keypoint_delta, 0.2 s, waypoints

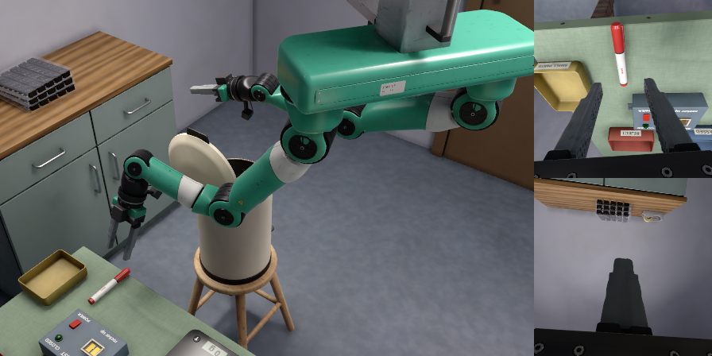R -189 845 1434, -81 32 49, -52 -1 -86, 0. L -360 1075 1029, -29 92 -27, 81 9 -58, 50. Base. Camera 1945, 1 63 78, 100 -2 0

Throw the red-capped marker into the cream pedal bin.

R500500500 L488530494494497506516502490 B500500500
